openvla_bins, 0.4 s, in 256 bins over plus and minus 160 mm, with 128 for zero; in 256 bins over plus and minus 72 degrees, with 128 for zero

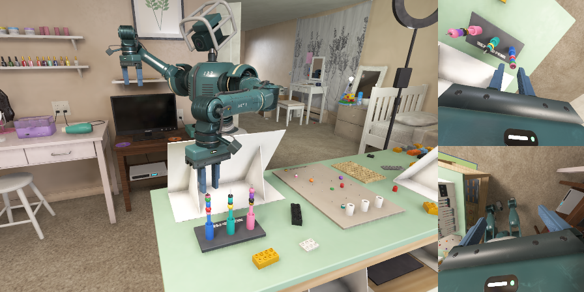R -399 -295 1092, 1 94 35, -75 -22 62, 110. L -27 107 632, 0 94 35, -81 21 -55, 28. Base. Camera 504, -1 -94 -35

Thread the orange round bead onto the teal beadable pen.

128 128 128 128 128 128 255 167 110 145 127 109 121 66 128 128 128
